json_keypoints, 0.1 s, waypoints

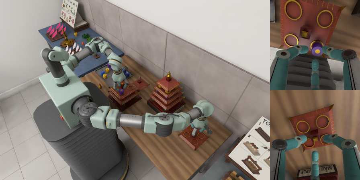R 557 -543 87, 0 0 -100, -70 71 0, 45, tips 0 -31 146, 27 15 146, -26 15 146. L 373 15 184, 1 0 -100, 69 -72 1, 37, tips 0 27 146, 23 -13 146, -23 -13 146. Base. Camera -65 -787 1118, 39 56 -73, 78 -63 -6
{"right": {"points": [557.4, -543.9, 206.8, 580.4, -566.4, 86.8, 534.6, -520.3, 86.9], "thumb": [0.0, -30.6, 146.4], "index": [26.5, 15.0, 146.5], "middle": [-26.3, 15.3, 146.3]}, "left": {"points": [371.9, 15.0, 303.8, 392.7, -5.8, 184.1, 353.3, 35.3, 183.6], "thumb": [0.0, 26.6, 145.8], "index": [23.0, -12.8, 145.9], "middle": [-23.1, -12.9, 145.9]}, "base": [0.0, 0.0, 0.000]}

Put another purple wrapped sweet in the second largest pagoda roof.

{"right": {"points": [557.3, -543.2, 207.0, 580.2, -565.8, 86.9, 534.6, -519.9, 87.0], "thumb": [0.0, -30.7, 146.4], "index": [27.2, 14.6, 146.5], "middle": [-26.6, 15.5, 146.4]}, "left": {"points": [397.8, 85.7, 315.6, 419.3, 64.0, 195.8, 377.9, 107.1, 195.5], "thumb": [0.0, 27.1, 145.8], "index": [25.3, -14.0, 146.9], "middle": [-24.7, -14.3, 146.9]}, "base": [0.0, 0.4, 0.000]}
